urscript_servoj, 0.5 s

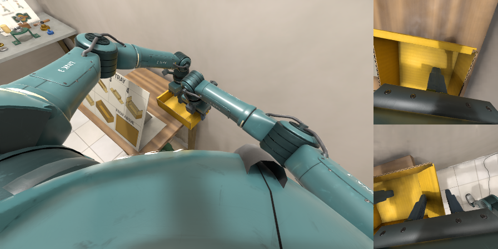R joints 60 -16 -78 53 -138 87 87, 482 127 46, 21 -8 -97, -34 -94 0, 47. L joints 79 28 -110 57 -84 67 96, 556 245 15, -6 2 -100, 92 -39 -6, 0. Torso joints 398. Base. Head 22 56. Camera 92 26 554, 52 21 -83, 37 -93 0
servoj([1.0467, -0.2819, -1.3580, 0.9189, -2.4081, 1.5217, 1.5157]) # right
rq_move(147) # right
servoj([1.3764, 0.4860, -1.9158, 0.9955, -1.4663, 1.1775, 1.6789]) # left
rq_move(255) # left
set_torso([0.398])
set_base([0.000, 0.000, 0.0000])
set_head([0.3813, 0.9790])

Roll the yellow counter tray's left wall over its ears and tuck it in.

servoj([1.0356, -0.2706, -1.3742, 0.9053, -2.4007, 1.4942, 1.5078]) # right
rq_move(255) # right
servoj([1.3494, 0.4699, -1.9172, 0.9607, -1.4610, 1.1649, 1.6594]) # left
set_base([0.000, 0.000, -0.0002])
